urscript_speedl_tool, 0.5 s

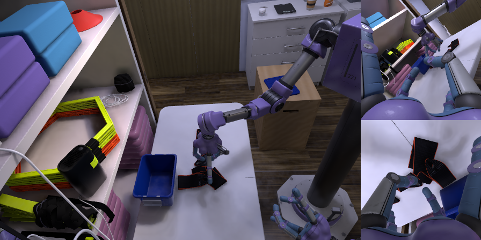R -15 1016 742, -10 100 0, -99 -10 -2, 24, tips 0 -25 177, 143 0 160, 0 19 175, -143 0 160. L 242 906 423, -67 -16 72, 73 0 68, 23, tips 0 24 176, 143 0 161, 0 -19 175, -143 0 161. Camera 1140, -10 69 71, 99 15 0

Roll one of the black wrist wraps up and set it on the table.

speedl(in_tool([-0.118, 0.012, 0.093, 0.15, 0.03, -0.62]), a=5) # right
rq_move(211) # right
set_thumb([0.000, 0.007, -0.002]) # right
set_index([0.000, 0.000, 0.000]) # right
set_middle([0.000, 0.002, 0.000]) # right
set_ring([0.000, 0.000, 0.000]) # right
speedl(in_tool([0.000, 0.000, 0.000, 0.00, 0.00, 0.00]), a=5) # left
rq_move(210) # left
set_thumb([0.000, 0.002, 0.002]) # left
set_index([0.004, 0.000, -0.003]) # left
set_middle([0.000, -0.007, 0.003]) # left
set_ring([-0.004, 0.000, -0.003]) # left
